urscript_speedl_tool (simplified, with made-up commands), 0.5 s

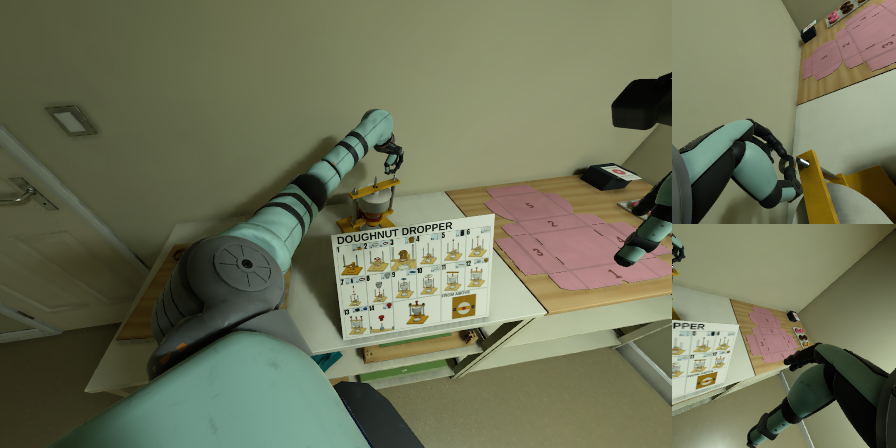R 298 172 158, 0 100 0, 79 0 61, 81, tips 13 -10 103, 18 89 104, 3 90 105. L 176 406 673, 0 100 -5, -70 -4 -72, 9, tips 14 -24 91, 15 -53 92, 5 -38 54. Base. Head 52 41. Camera 655, -3 69 73, 100 4 0

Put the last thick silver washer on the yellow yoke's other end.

right: speedl(in_tool([0.000, 0.001, 0.000, 0.00, 0.00, 0.00]), a=5)
right: rq_move(0)
right: set_thumb([0.000, 0.000, 0.000])
right: set_index([0.000, 0.000, 0.000])
right: set_middle([0.000, 0.000, 0.000])
left: speedl(in_tool([0.021, -0.001, 0.009, -0.09, 0.08, 0.00]), a=5)
left: rq_move(240)
left: set_thumb([0.000, 0.000, 0.000])
left: set_index([0.000, 0.000, 0.000])
left: set_middle([0.000, 0.000, 0.000])
set_base([0.000, 0.000, 0.000])
set_head([0.00, 0.00])
